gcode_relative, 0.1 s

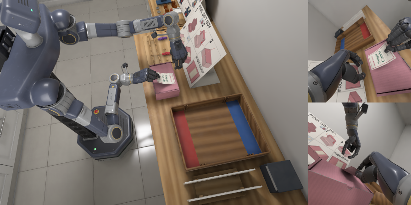R 525 -16 964, 86 -7 -50, 50 -7 86, 0, tips 16 39 123, 17 51 124, 6 45 64, -10 42 57, -22 41 52. L 633 33 998, 0 0 -100, -25 97 0, 28, tips 15 -25 125, 24 -68 125, 7 -68 126, -10 -40 66, -22 -39 59. Base. Camera 480 -616 1798, 1 47 -88, 99 -12 -5

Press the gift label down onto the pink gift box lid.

T1 G91 G1 X-2.8 Y-0.1 Z-5.6
T2 G91 G1 X-0.3 Y-4.5 Z-2.8 A0.0 B0.0 C0.0 S28.1
